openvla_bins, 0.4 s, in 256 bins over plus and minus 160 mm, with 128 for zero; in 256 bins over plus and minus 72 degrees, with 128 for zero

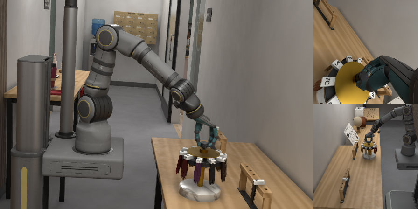R 168 137 1480, -9 98 19, 96 3 28, 24, tips 13 20 104, 17 57 105, 4 57 105. Base. Camera 594, 8 -98 -19

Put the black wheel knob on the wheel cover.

128 128 129 125 169 136 29 128 128 128 128 128 128 128 128 128 128 128 128
